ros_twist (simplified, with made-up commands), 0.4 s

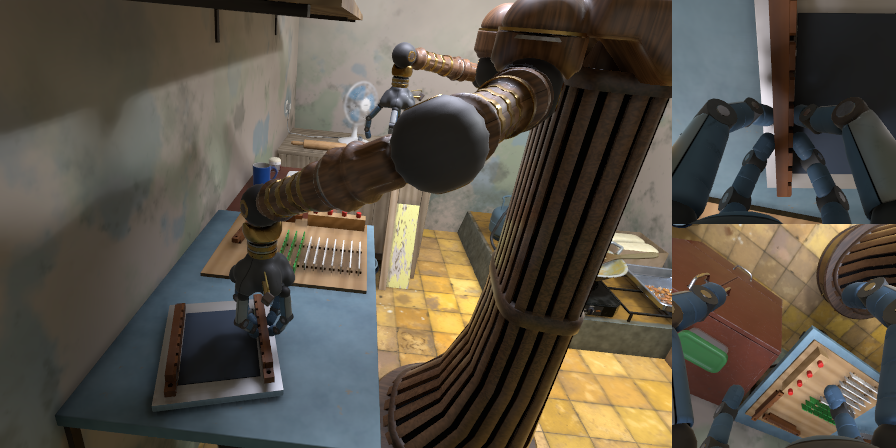R 373 -412 298, 0 0 -100, 0 100 0, 157, tips 0 -89 179, 89 0 179, 0 88 179, -88 0 179. L 534 452 58, -1 0 -100, 31 95 0, 29, tips 0 24 178, 24 -1 178, 1 -24 178, -23 1 178. Base. Camera 262 1150 665, 17 -89 -43, -97 -22 8

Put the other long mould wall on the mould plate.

right_twist: {linear: {x: -0.001, y: -0.001, z: 0.000}, angular: {x: 0.00, y: 0.00, z: 0.00}}
right_gripper: {position: 0.158}
right_thumb: {thumb_x: 0.000, thumb_y: 0.000, thumb_z: 0.000}
right_index: {index_x: 0.000, index_y: 0.000, index_z: 0.000}
right_middle: {middle_x: 0.000, middle_y: 0.000, middle_z: 0.000}
right_ring: {ring_x: 0.000, ring_y: 0.000, ring_z: 0.000}
left_twist: {linear: {x: 0.003, y: -0.004, z: -0.006}, angular: {x: 0.03, y: -0.01, z: -0.03}}
left_gripper: {position: 0.014}
left_thumb: {thumb_x: 0.000, thumb_y: 0.000, thumb_z: 0.000}
left_index: {index_x: 0.000, index_y: 0.000, index_z: 0.000}
left_middle: {middle_x: 0.000, middle_y: 0.000, middle_z: 0.000}
left_ring: {ring_x: 0.000, ring_y: 0.000, ring_z: 0.000}
cmd_vel: {linear: {x: 0.000, y: 0.000}, angular: {z: 0.000}}
